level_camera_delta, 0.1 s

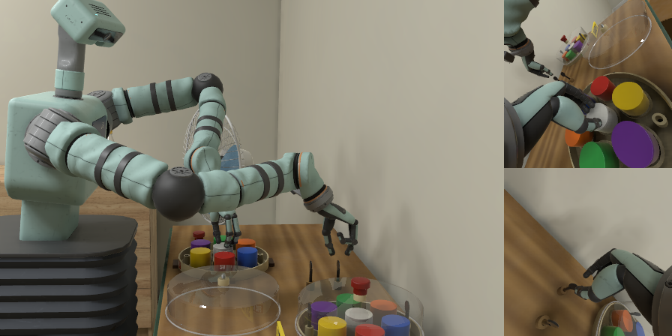R 195 388 1154, 0 100 0, 100 0 8, 11, tips 13 23 104, 13 56 106, 5 36 62. L -61 414 1288, -1 100 0, -69 -1 72, 21, tips 13 -22 105, 18 -56 106, 4 -56 105. Base. Camera 1330, 0 18 98, 100 -2 0

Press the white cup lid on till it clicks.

R499500501500500500501t500500500i501500499m500500500 L499512501500500500501t500500500i500500500m500500500 B500500500
